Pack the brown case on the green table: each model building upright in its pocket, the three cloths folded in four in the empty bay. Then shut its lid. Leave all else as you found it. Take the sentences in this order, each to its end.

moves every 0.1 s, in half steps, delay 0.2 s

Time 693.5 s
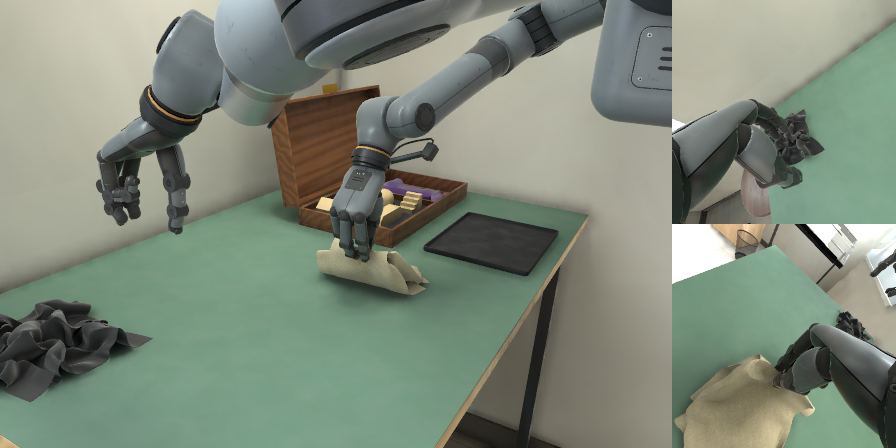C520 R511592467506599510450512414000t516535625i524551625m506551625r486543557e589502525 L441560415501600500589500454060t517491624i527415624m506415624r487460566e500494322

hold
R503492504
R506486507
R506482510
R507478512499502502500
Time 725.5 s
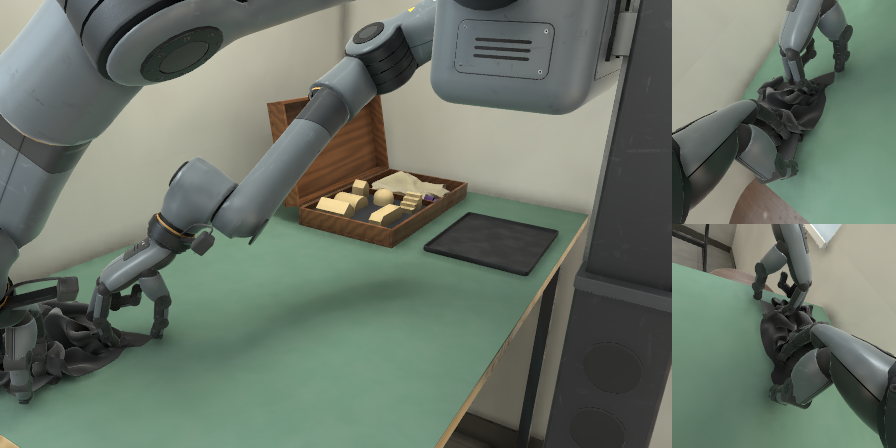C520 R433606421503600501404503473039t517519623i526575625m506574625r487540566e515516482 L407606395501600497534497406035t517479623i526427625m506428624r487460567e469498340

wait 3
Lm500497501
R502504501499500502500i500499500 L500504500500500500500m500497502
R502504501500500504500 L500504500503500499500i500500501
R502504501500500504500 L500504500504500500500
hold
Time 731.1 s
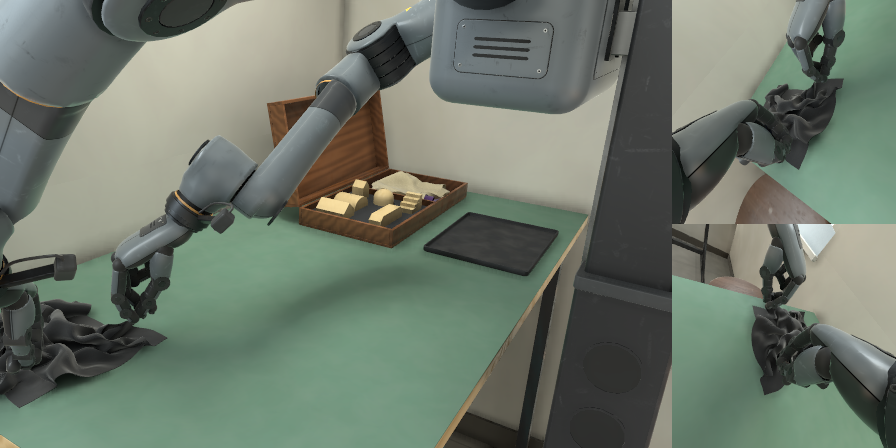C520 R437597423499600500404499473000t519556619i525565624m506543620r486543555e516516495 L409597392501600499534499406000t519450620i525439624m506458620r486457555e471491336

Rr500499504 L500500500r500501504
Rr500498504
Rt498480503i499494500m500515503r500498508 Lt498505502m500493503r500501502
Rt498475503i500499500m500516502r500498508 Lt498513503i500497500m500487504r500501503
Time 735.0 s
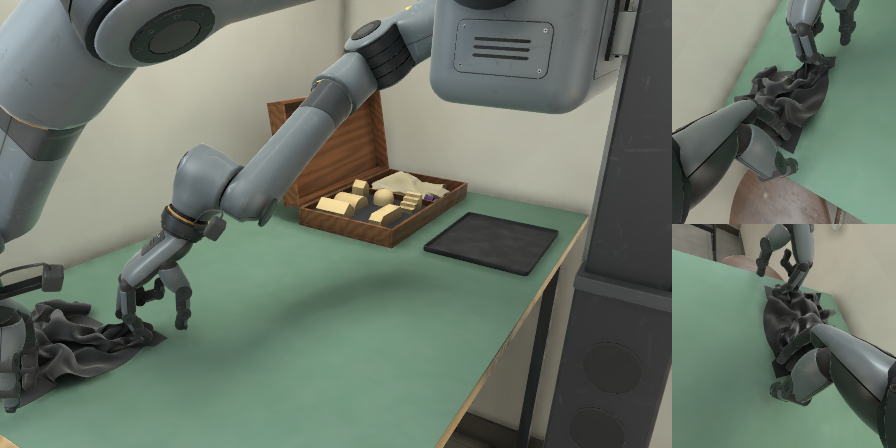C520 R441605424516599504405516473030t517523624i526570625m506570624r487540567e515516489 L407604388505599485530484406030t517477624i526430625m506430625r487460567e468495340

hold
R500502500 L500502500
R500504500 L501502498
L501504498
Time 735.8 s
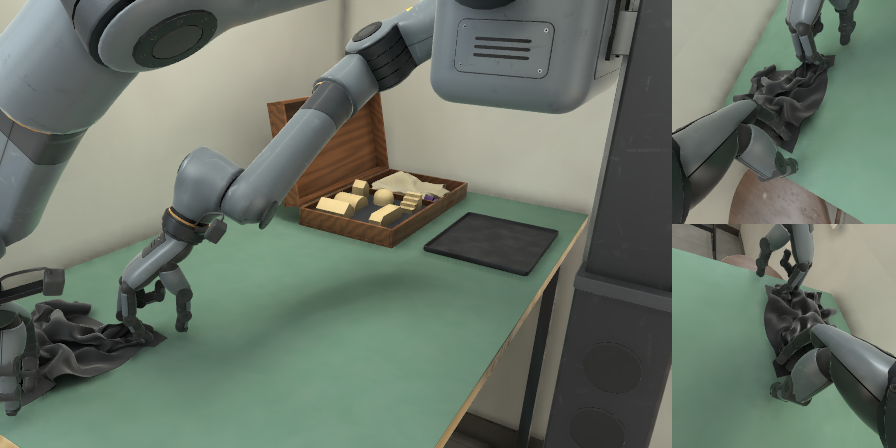C520 R441605424515599504405516473030t517523624i526570625m506570624r487540567e515516489 L407605388505599485530484406030t517477624i526430625m506430625r487460567e468496340

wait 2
R504502502i500499500 L504504497
R509502504 L506504496
R514504507 L512502493i500501500
R519502511i500499499 L518504491
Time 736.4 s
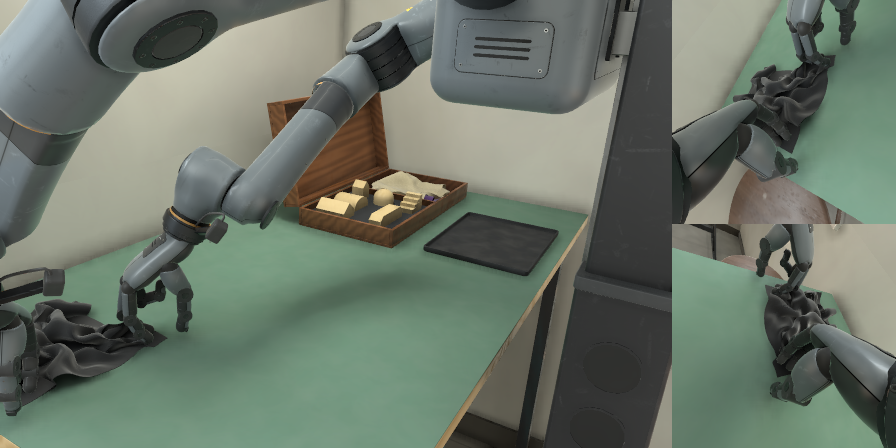C520 R442605424516599504405516473030t517523624i526571625m506570624r487540567e515516489 L407605388505599485531485406030t517477624i526430625m506430625r487460567e468496340

R526502515 L520504490i500501499
R530504516 L524502487
R530502516 L527502486
R531502514i500500501 L526502488
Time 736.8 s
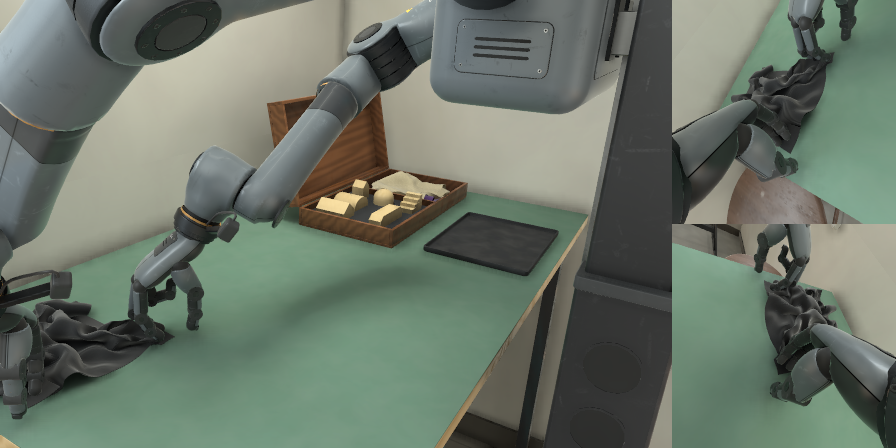C520 R446605426515599504405516473030t517523624i526570624m506570624r487540567e516517495 L410605387505599485531485406030t517477624i526430625m506430625r487460567e469494338

R533502515i500500501 L526502488i500500501
R534504518 L526502488
R534506516 L525502490
R535506514 L527504490
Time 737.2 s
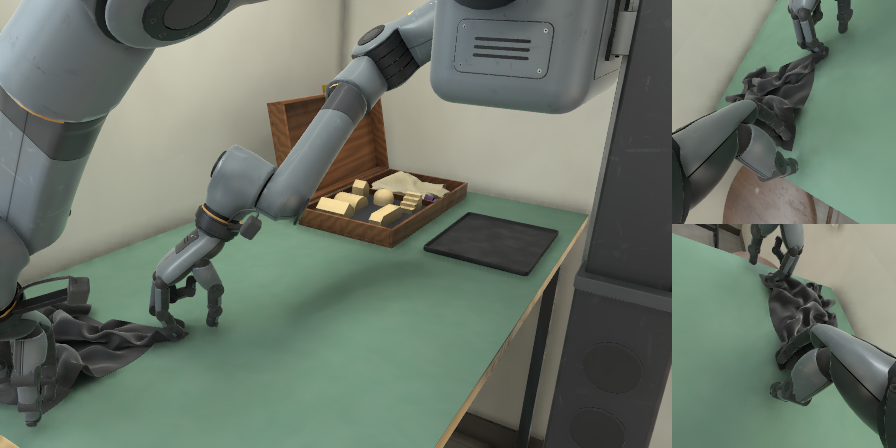C520 R452605430515599504405515473031t517523624i526572625m506570624r487540567e519517502 L415606384505599485531484406030t517477624i526430624m506430625r487460567e471492336

R535506514i500497500 L527504490
R536504513i500496499 L528504491i500499500
R537504511 L528502493
R537504511 L528502491
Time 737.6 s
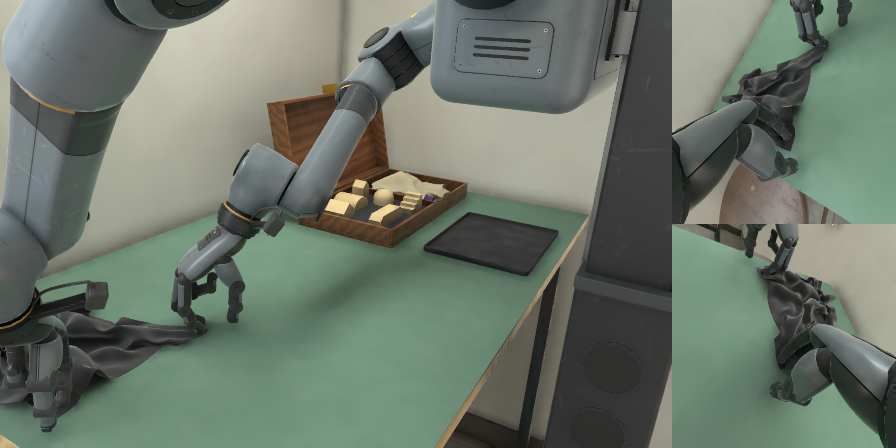C520 R459605433514599503405515473031t517523624i526572625m506570624r487540567e522518508 L420606382504599485531484406030t517477624i526430625m506430625r487460567e473489334

R535502510i500498500 L528504491
R534502507 L528504493
R534502507 L528502493
R535504510 L528504491
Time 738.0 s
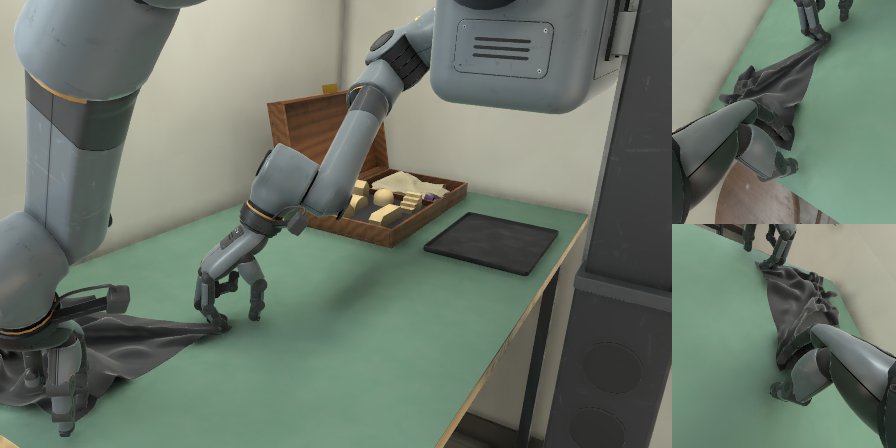C520 R466605435515599503405515474030t517523624i526569624m506570624r487540567e525519513 L426606381504599485531485406030t517477624i526430625m506430625r487460567e475486332

R532504508 L525504494
R528504506 L520504494
R520504505 L517504497
R514504504i500499500 L513502495
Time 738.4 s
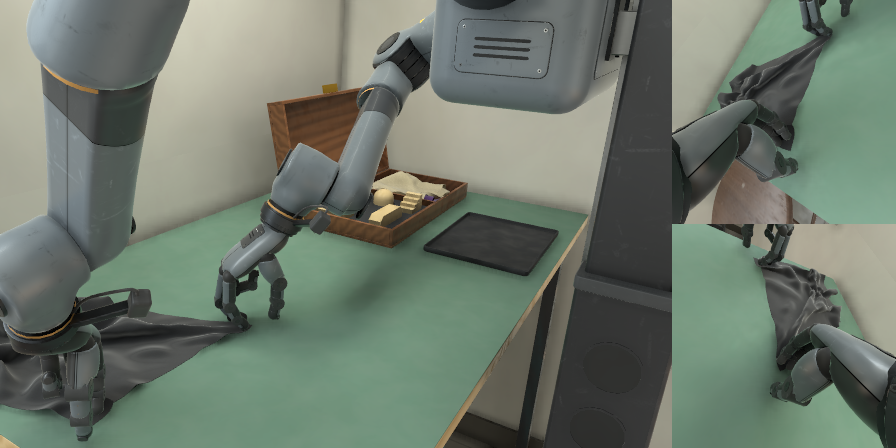C520 R473605436515599503405515474030t517523624i526569625m506570624r487540567e529520518 L431606379504599485530485406030t517477624i526430625m506430625r487460567e476483331

R510504502
hold
Li500501500
R502504501
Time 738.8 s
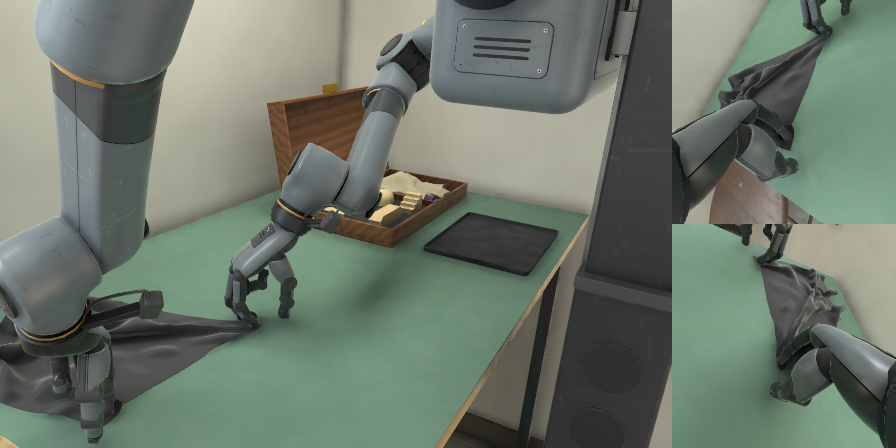C520 R476605437515599503405515474030t517523624i526570625m506570624r487540567e530520519 L434606379505599485530485406031t517477624i526429625m506430625r487460567e477482330

Rt500499500i500500499m500501500 Lt500501500i500500499m500499500
R502500501t500493500i501506499m500507500 L501502498500500500500t500507500i501493500m500493500
R502498501t500488499i501513499m500512500 L501498498i501491500m500492500
R500492500502500501500t500489500i501514500m500511500 L500494500502500501500i501491500m500492500
R498486499501502503500m500507500 L499492502502498501500i501493500m500495500
R498482499500504504500i500502500 L500488500502498501500i500499500m500499500
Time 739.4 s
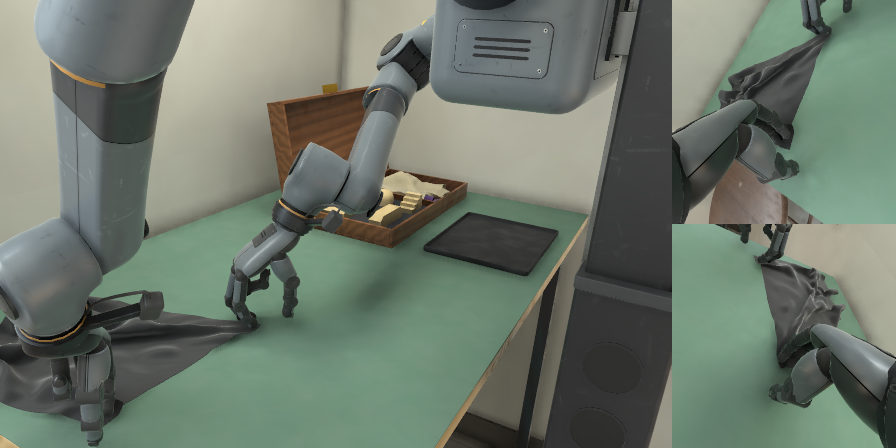C520 R476605437515599504405516474042t517518624i526576624m506576624r487540567e530520520 L434605378505599485530484406039t517481624i526425624m506426624r487460567e477482330

R500480500499504506500i500498500 L500486500504498502500i500502500
R502480501499504506500 L500484500505498503500m500501500
R501480498499506506500 L500482500506498501500
R500484496500508504500 L502484501504498500500
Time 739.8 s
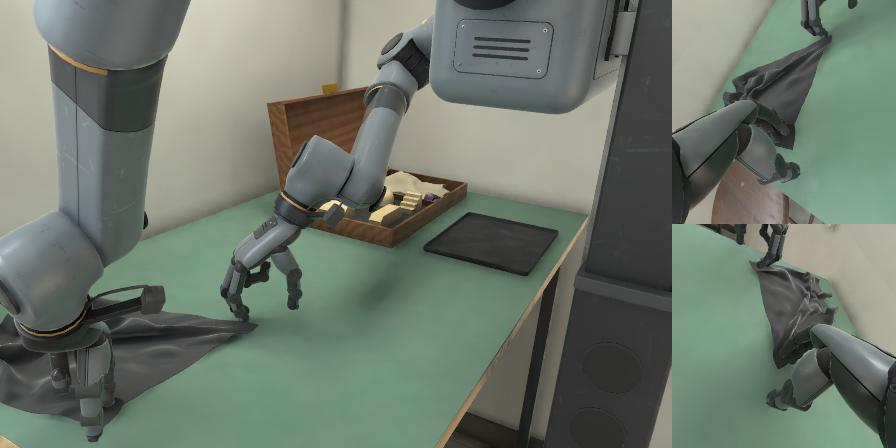C520 R476601437512599503404512476056t517511624i527584624m506583624r487540567e531520521 L434603378504599487532487406046t517484624i527420624m506422625r487460567e477480329

R500490496500508504500 L500484500504498502500
R500494496500508504500 L500486500504496502500
R500494496500510504500 L502490501504494500500
R500496496500510504500 L502492501504494502500
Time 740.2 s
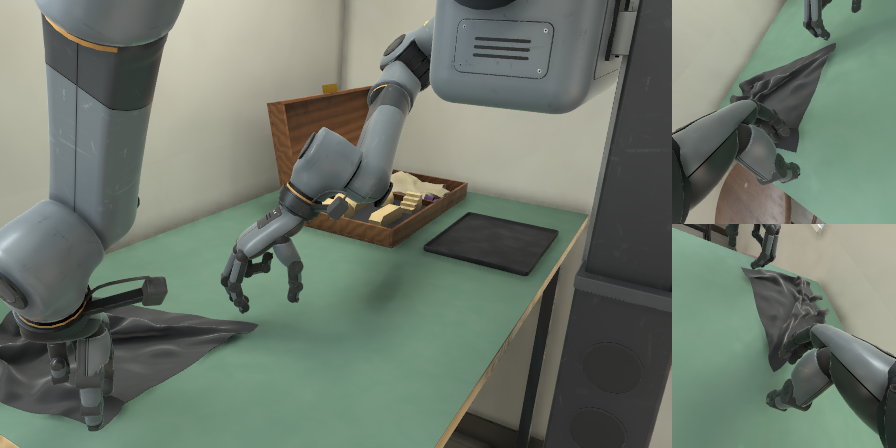C520 R476598437508600502402509481056t517511624i527583624m506583624r487540567e532521521 L434600379503600491533490406045t517484624i526422624m506422625r487460567e479477329

R500498496501510503500e499504493 L502494501504494502500
R500498496501510503500 L502496501504494502500
R500496496500508504500 L502496501504494502500
R500496496500508504500 L502496501504496502500
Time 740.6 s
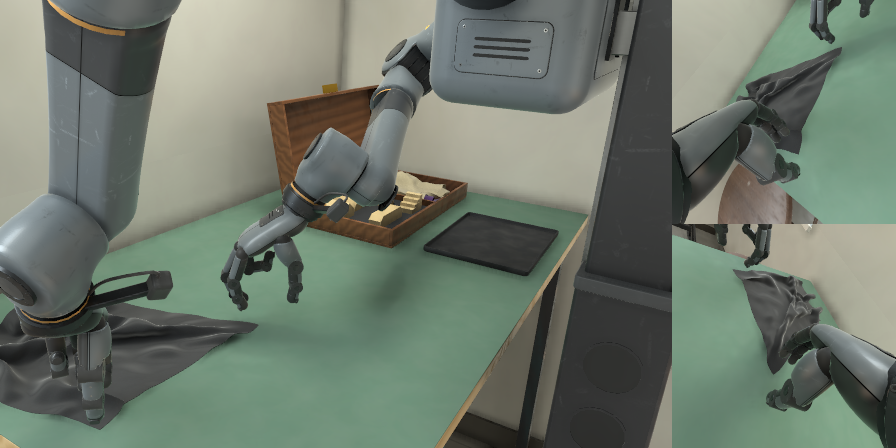C520 R476597436506600502401506489056t517511624i527583624m506583624r487540567e533523519 L434598379502600494537494407045t517484624i526422624m506422625r487460567e479475328

R500496496500510504500 L504494502504494502500
R500498496500510504500 L504496502504494502500
R500498496501510503500 L502496501504494502500
R500496496501510503500 L502496501504494502500
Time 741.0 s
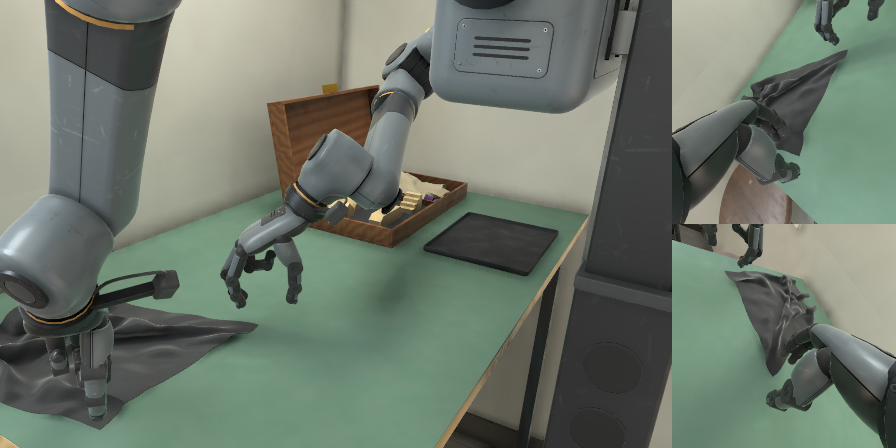C520 R476596435503600502400503496056t517511624i527583624m506583624r487540567e533524518 L435597379501600497542497409045t517484624i526422624m506422625r487460567e480474328

R501496494500510504500 L502496501504494502500
R500498496500510504500 L503496499504494502500
R500498496500508504500 L502496501504494502500
R500496496500508504500 L502496501504496502500
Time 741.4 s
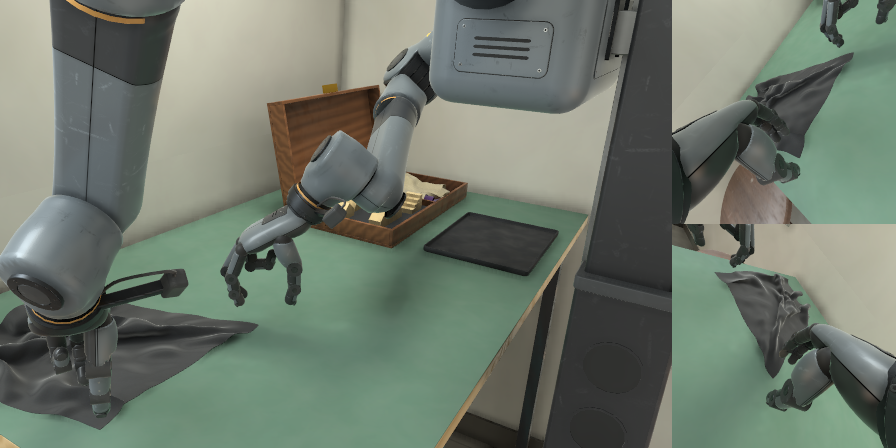C520 R475595434500600502400500503056t517511624i527583624m506583624r487540567e534527516 L435596379500600500546500411045t517484624i526422624m506422625r487460567e481473327

R500496496501510503500 L502494501504496502500
R500496496501510503500 L503496499504494502500
R501498494500508504500 L502496501504494502500
R500498496500508504500e497504492 L502496501504494502500
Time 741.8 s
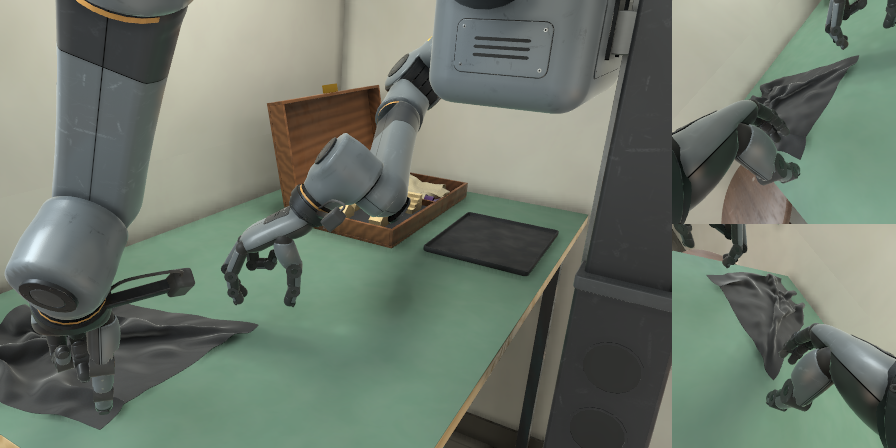C520 R475594433498600502401498511056t517511624i527583624m506583624r487540567e534529513 L435595379498600502549503413045t517484624i526422624m506422625r487460567e483473326

R500498496499508502500 L502496501502496501500
R499498497499508502500 L502498501502496501500
R499498497501506503500 L501498503
L502498501502498501500
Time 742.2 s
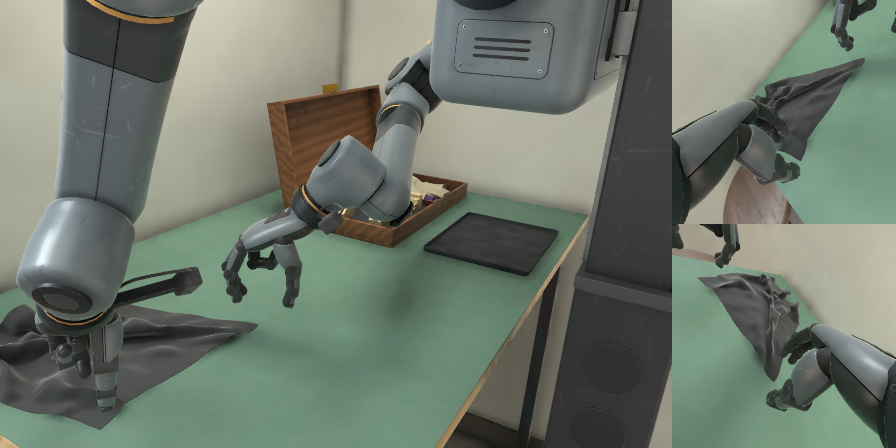C520 R475594432496600502402495517056t517511624i527583624m506583624r487540567e534530511 L436594380497600504552505415045t517484624i526422624m506422625r487460567e485473325

R501498498499502502500 L500498500502498501500
hold
hold
hold
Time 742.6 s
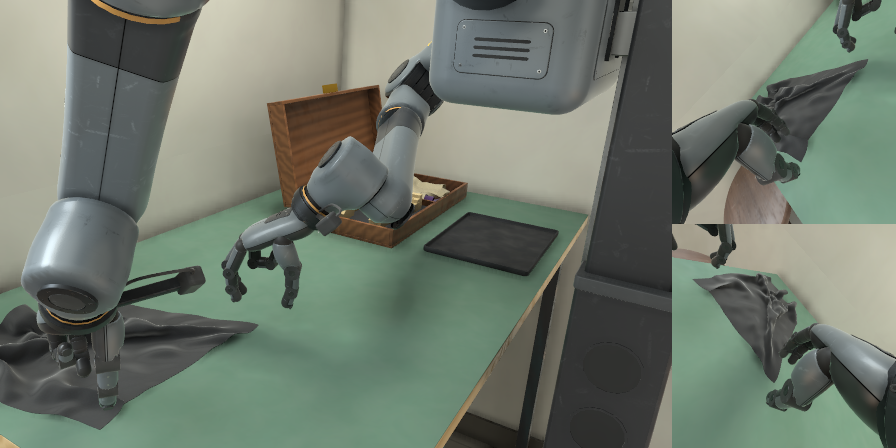C520 R475593431494600502402494520056t517511624i527583624m506583624r487540567e534531510 L436594380496600505554507416045t517484624i526422624m506422625r487460567e486474324

R496502503502502501500t500504499i500495500m500496500 L499500502502498501500t500499499
R494502504503502504500m500495500 L498502504505496503500t500495499i500502500m500502499r500500499
R492504503503504508500t500505500i499495500m500495500 L497504505506494505500t500499500m500502500r500500501
R489504504503506512500t500502500i500499500m500499500 L493506506507492508500t500497500i500501500r500500499
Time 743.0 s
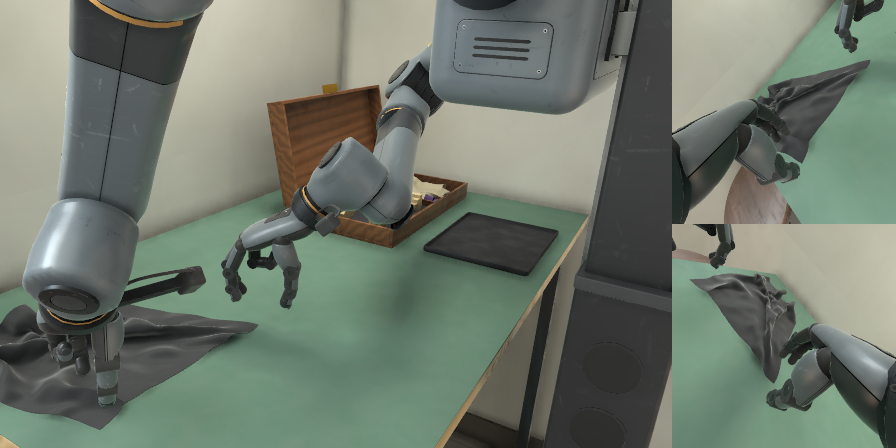C520 R474594432493600503403493521052t517513623i527580624m506581624r487540567e534531510 L436594380496600507555508417045t517483623i526422624m506422625r487460567e486474324

R486506507503506512500t501511499i500495500m500496499r500500498 L490506506509490509500t500502500i500501500r500500501
R484508510505506513500t500499500i500500501m500499500r500500499 L490506506509490509500
R482508509504506515500t500508499i500496500m500495499r500500499 L489506508511490510500t500502500
R483506508504508515500t499497500i500501500m500500501r500500501 L491506509511490510500
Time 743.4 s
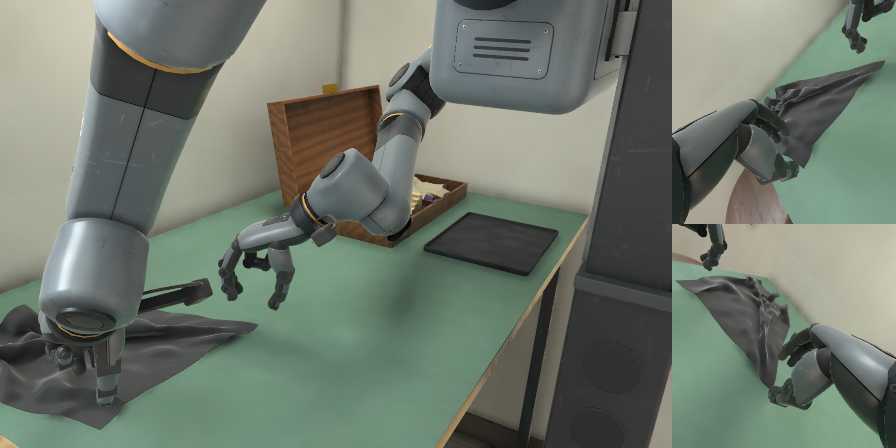C520 R471595433485599505404484525040t517520623i526576624m506576624r487540566e534532508 L434595382490599512559516421041t517481623i526424624m506424624r487460567e491480321

R483506508505508513500t500498501 L492506507511490510500
R483506508505506513500t500496501e493500486 L490506506511488510500
R483508508504506515500e493500488 L489506508511488510500
R483508508504506515500 L491506509511490510500
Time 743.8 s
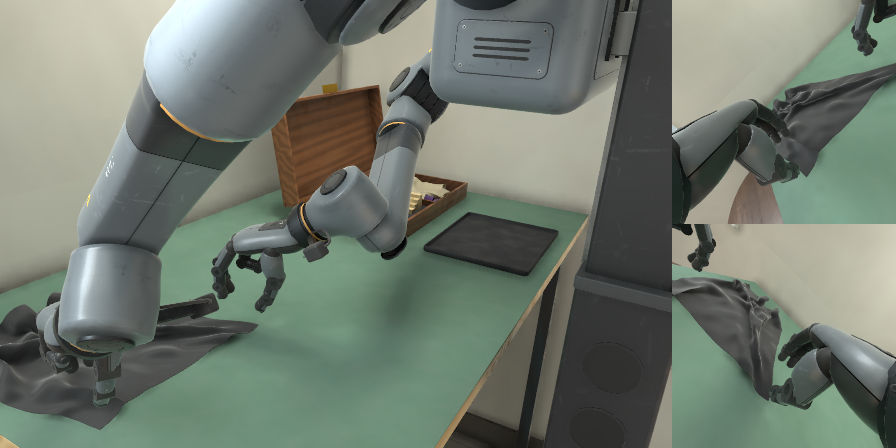C520 R467596435475596510408474530041t517518623i526576624m506576625r487540566e535533506 L432596383482596519564527428042t517483623i526424624m506424625r487460567e499489318

R484508510505508513500 L491506509511490510500
R485508508505508513500 L491508509511490510500
R489516504502504510500 L493516506507492508500
R494524504502502505500 L496524503505494504500
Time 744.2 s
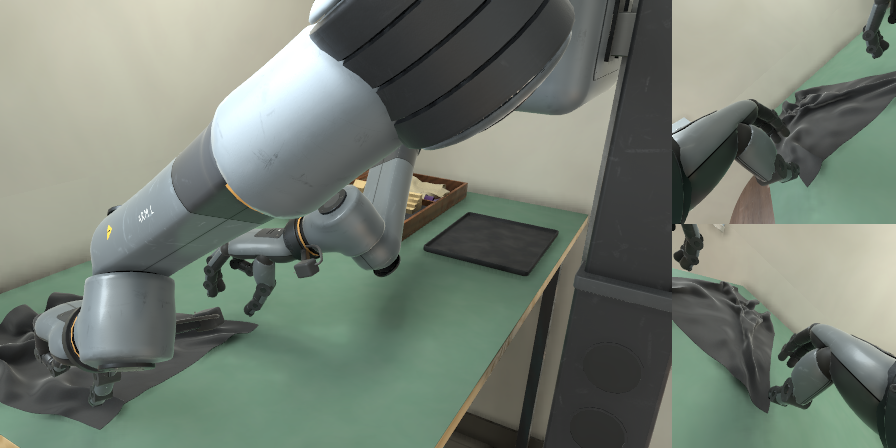C520 R463598437466593515413463534042t517517624i526576624m506576625r487540566e534534502 L429598385474593525567537435042t517483623i526424624m506424625r487460567e508501317

R497522501 L498524504
R500518500 L499520502
R501510503
hold
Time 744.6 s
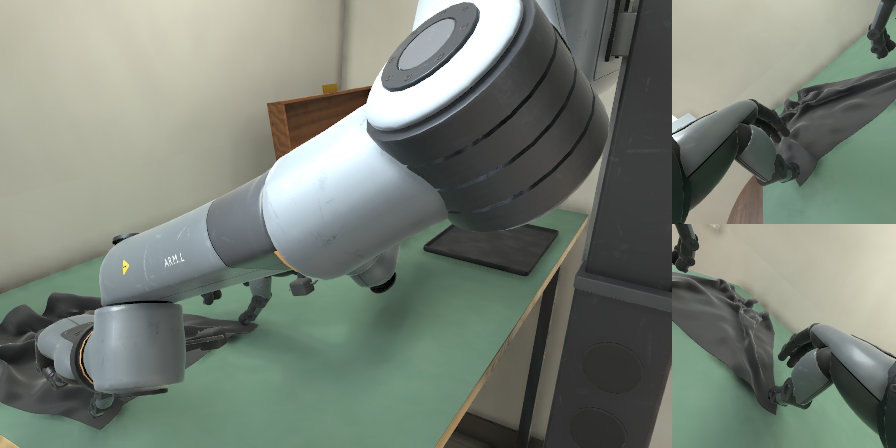C520 R462602437463591516415459535042t517517624i526576624m506576625r487540566e534535499 L428602386470591527568540439042t517483623i526424624m506424625r487460567e515511320

L500500500
R499504502
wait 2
R499502502 L500502500
Rt500498500
L499502502
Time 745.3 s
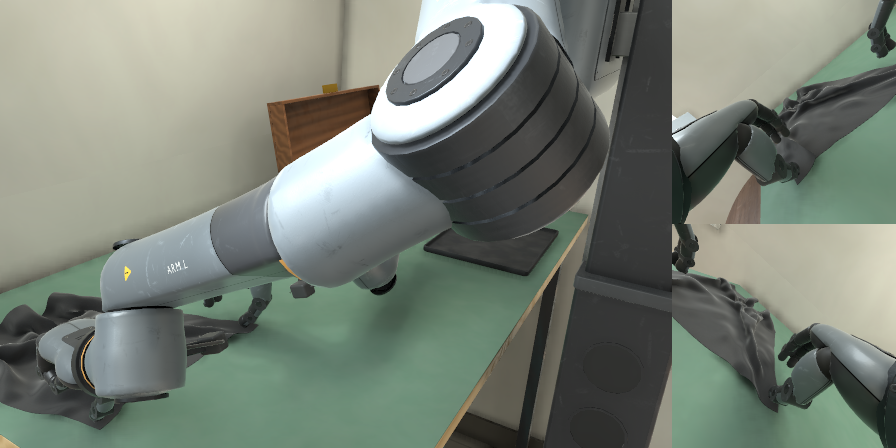C520 R462603437463591516415460535041t517518624i526576624m506576625r487540566e535536499 L428603386470591527568540439042t517483623i526424624m506424625r487460567e516513321

hold
Rt500498500
L500502500
R500500500
hold
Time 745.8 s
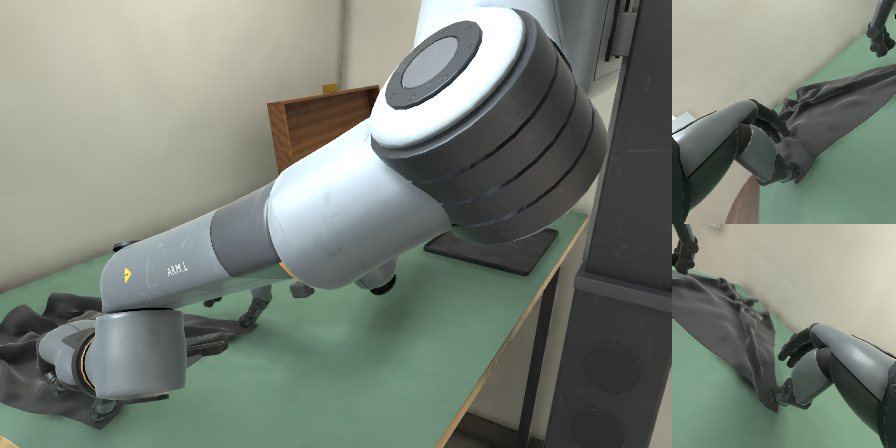C520 R462603437463591516415460535042t517518623i526576624m506576625r487540566e535536499 L428604386470591527568540439042t517483623i526424624m506424625r487460567e516513321

R500502500
L502502501
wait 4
R498502499t500498501 L500502504t500501501
R495500496 L501500507
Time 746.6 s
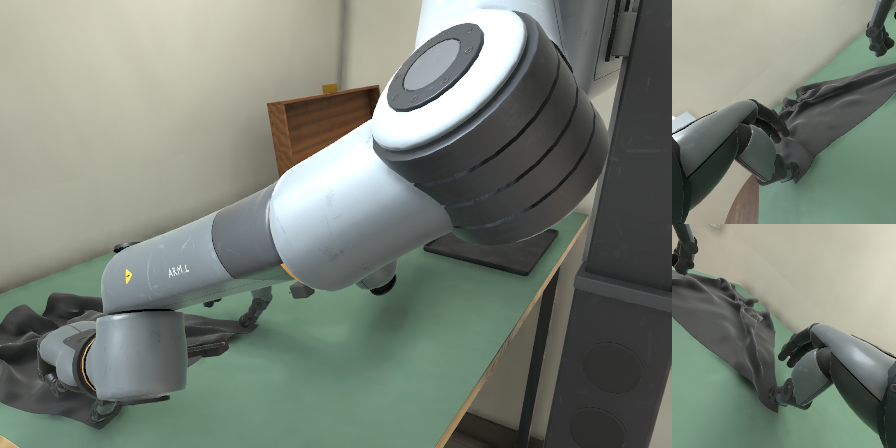C520 R462603437463591516415460535042t517518623i526576624m506576625r487540566e535536499 L429604386470592527568540439042t517482623i526424624m506424625r487460567e516513321

R494502490 L505500509t501501501
R493502488t501498500 L504502511
R493502488 L504502511t502501500
R492502489t503498500 L504502511
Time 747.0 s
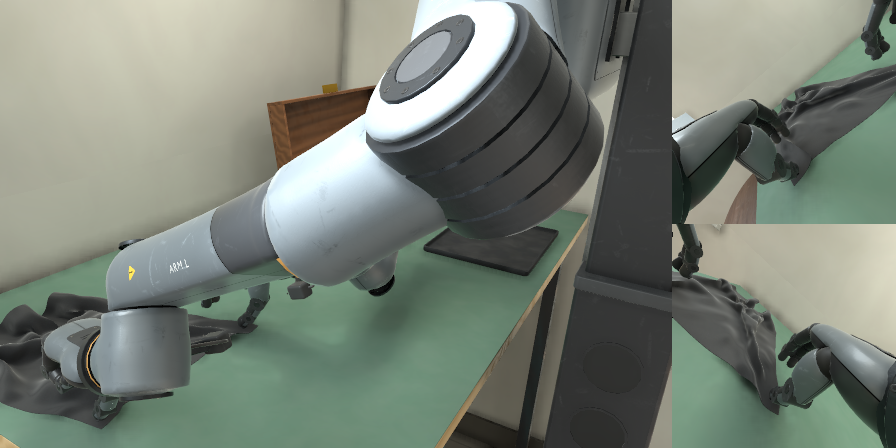C520 R461603436463591516415460534042t515518624i526576624m506576625r487540566e534536498 L429604387470592527568540439042t516482624i526424624m506424625r487460567e515513321

R492500489 L504500511
R492500489499500502500t503498500 L504500511
R494502490 Lt502501500
Rt502499500 L503502504t501501500
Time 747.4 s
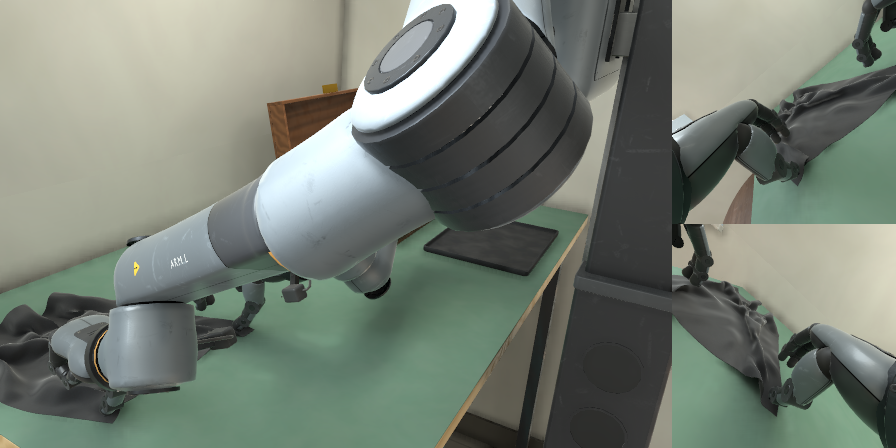C520 R459602434463592516415460534043t516517624i526576624m506576625r487540566e534536495 L430604389470592527568540439042t517482624i526424624m506424625r487460567e514511320

R499502497
hold
hold
R501498498
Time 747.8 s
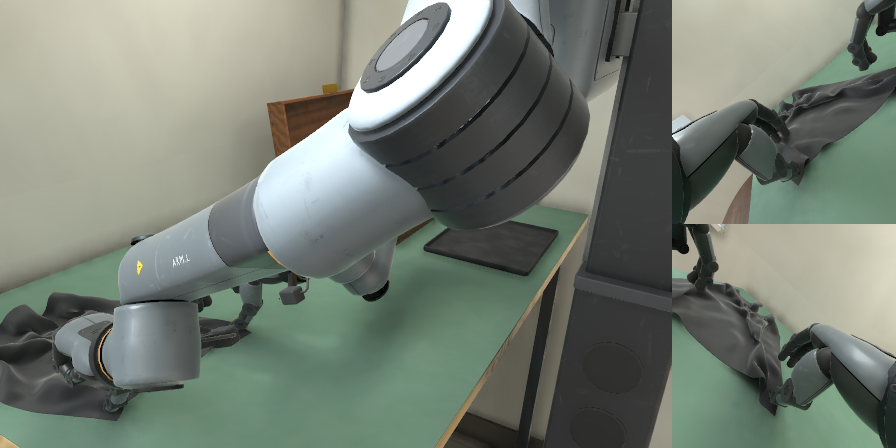C520 R459603433463591516415459534043t517517623i526576624m506576625r487540566e534536494 L431604390470592527568540439042t517482624i526424624m506424625r487460567e513511320

R500496496500498500500
R500494496500496500500t501500500
R502490496500496500500t499501500 Lt500501499
R503488495499496502500
R502488492499494502500
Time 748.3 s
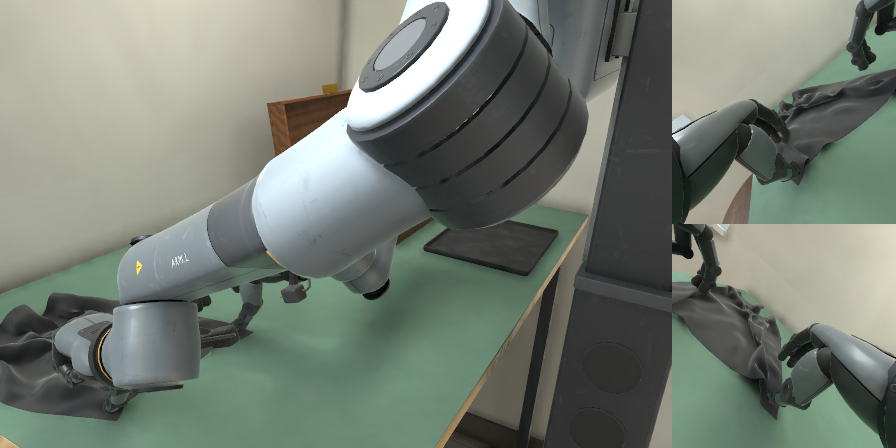C520 R459602432462591515415459533044t518516624i526576624m506576625r487540566e533536494 L431604390470592527568540439042t518482624i526424624m506424625r487460567e513511320

R501492487500492500500t499501500
R503494484498492499500
R502498481498492499500 Lt499501501
R502500481500492500500
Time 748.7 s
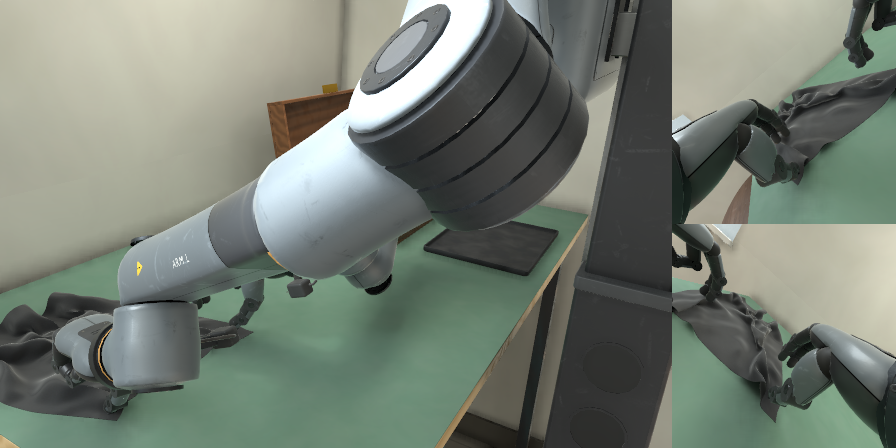C520 R459599430461591513413459529042t517517624i526576624m506576625r487540566e533535495 L431604390470592527568540439042t517483623i526424624m506424625r487460567e513511320

R502502481500494500500
R502504481500494500500e504506491
R503504479500492500500e509510491
R500502480500492500500e511510492
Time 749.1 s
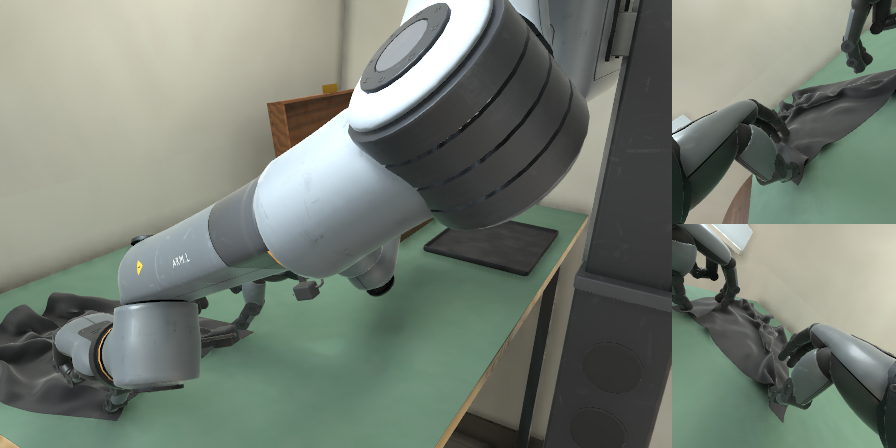C520 R460599425461591511412459525042t517518624i526576624m506576625r487540566e532535494 L431604390470591527568540439042t517482624i526424624m506424625r487460567e513511320

R499504484500494500500e511508490
R495508487500496500500e510508489
R491510491e509510486
R487512494500498500500e509510486
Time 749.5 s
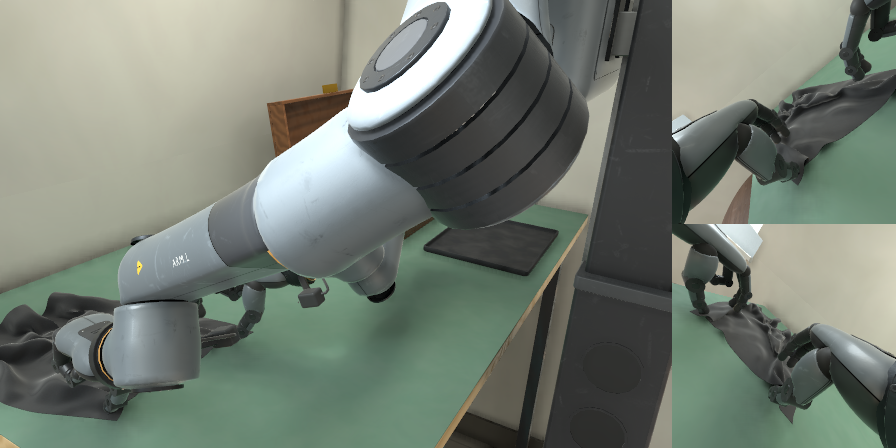C520 R460600421460591509411459520042t517518624i526576624m506576625r487540566e535537492 L431604390470592527568540439042t517482624i526424624m506424625r487460567e513511320

R485510499e509506491
R482506505e507504494
R482502509e507504499
R481502511e505504498 Lt499502500
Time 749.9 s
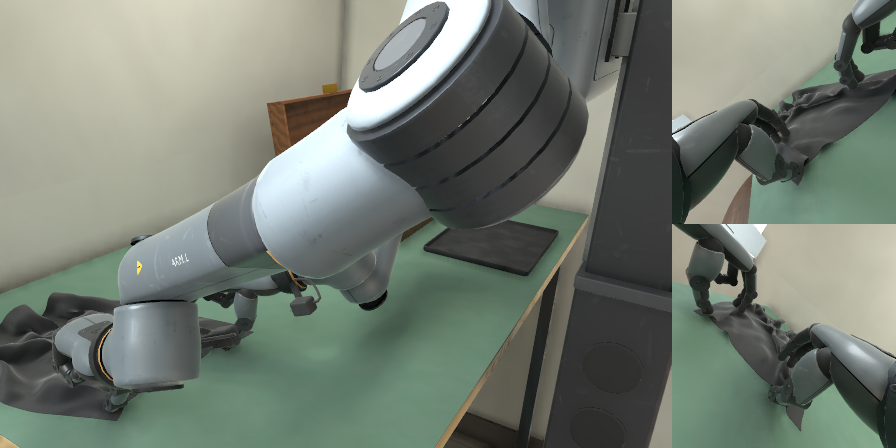C520 R457602421460591509411459519042t517518624i526576624m506576625r487540566e536539489 L431604390470592527568540439042t517482624i526424624m506424625r487460567e513511320

R481502511
R482502509
R484502510
R488502507
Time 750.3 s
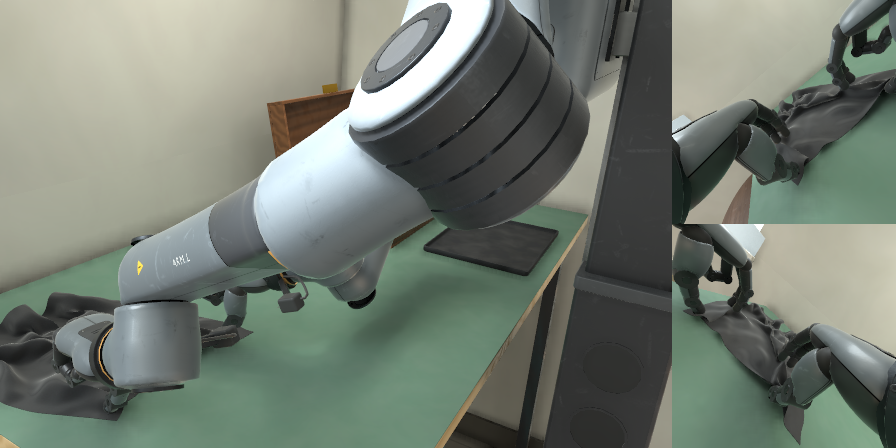C520 R453602422460591509411459519042t517518624i526576624m506576625r487540566e537539489 L431604390470592527568540439042t517482624i526424624m506424625r487460567e513511320

R490502506
R491502505
hold
hold
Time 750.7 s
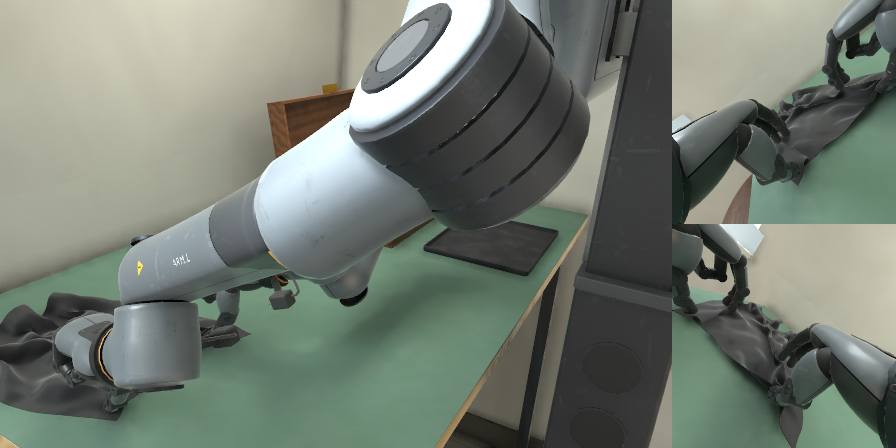C520 R451602424460591508411459519042t517518624i526576624m506576625r487540566e536539489 L431604390470591527568540439042t517482624i526424624m506424625r487460567e513511320

hold
L496500498
L496500494
L495502491
L495502491
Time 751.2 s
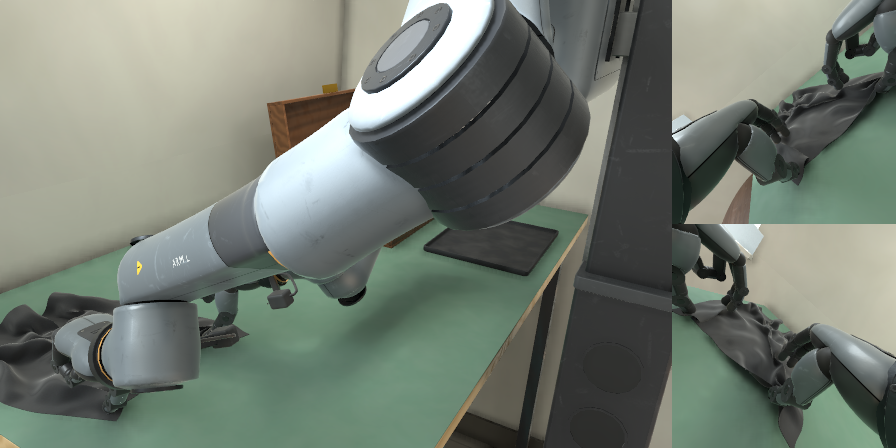C520 R450602424460591508411459519042t517517624i526576624m506576625r487540566e536539489 L430604390470591527568540439043t517483624i526424624m506424625r487460567e513511320

L494502490
L494500490
L495500491
L497502496
